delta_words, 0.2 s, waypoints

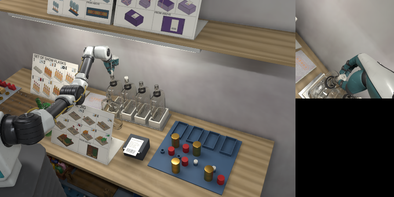R -305 1001 1459, 0 100 0, 18 0 98, 13, tips 15 32 124, 24 59 126, 6 60 125, -10 43 56, -22 41 51. Base. Camera 1328, -5 65 76, 100 8 0

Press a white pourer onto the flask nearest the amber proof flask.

R down 10 ccw 1 close 12t503520493i498488496m500491496r500500500l501500501 B501500500
